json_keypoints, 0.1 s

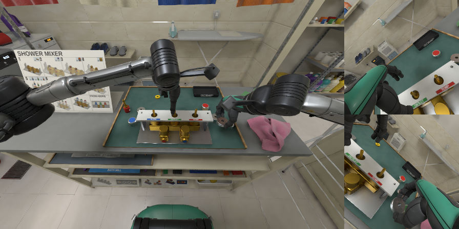R 433 -191 116, 0 0 -100, 99 14 0, 32, tips 15 21 124, 24 69 125, 6 68 125, -10 43 56, -22 42 51. L 479 0 159, 0 0 -100, -100 0 0, 72, tips 15 -3 124, 24 -90 125, 6 -90 125, -10 -40 66, -22 -39 59. Base. Head 1 39. Camera 150 0 451, 68 1 -74, 1 -100 0
{"right": {"points": [432.7, -191.2, 235.7, 406.7, -194.5, 115.7, 458.6, -186.9, 115.7], "thumb": [14.8, 21.2, 124.3], "index": [23.7, 69.0, 125.4], "middle": [6.1, 68.2, 125.0], "ring": [-9.8, 43.0, 55.6], "little": [-21.9, 41.8, 51.0]}, "left": {"points": [479.1, 0.4, 278.9, 432.8, 0.6, 158.9, 525.1, 0.2, 158.9], "thumb": [14.6, -2.9, 124.2], "index": [23.9, -90.3, 125.0], "middle": [6.2, -90.2, 125.1], "ring": [-9.7, -39.9, 65.6], "little": [-21.6, -38.6, 59.1]}, "base": [0.0, 0.0, 0.000], "head": [0.010, 0.674]}

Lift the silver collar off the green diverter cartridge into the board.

{"right": {"points": [428.1, -207.5, 190.3, 409.2, -209.4, 70.3, 446.8, -206.6, 70.3], "thumb": [16.3, 41.1, 119.5], "index": [22.3, 58.1, 122.5], "middle": [6.0, 60.3, 122.1], "ring": [-9.9, 43.2, 55.2], "little": [-21.6, 41.9, 51.2]}, "left": {"points": [475.9, -5.7, 276.2, 429.1, -5.7, 156.4, 521.5, -6.3, 156.0], "thumb": [14.7, -2.8, 124.2], "index": [23.9, -90.5, 125.0], "middle": [6.1, -90.0, 125.1], "ring": [-9.7, -39.9, 65.7], "little": [-21.4, -38.7, 58.8]}, "base": [0.1, 0.1, 0.000]}
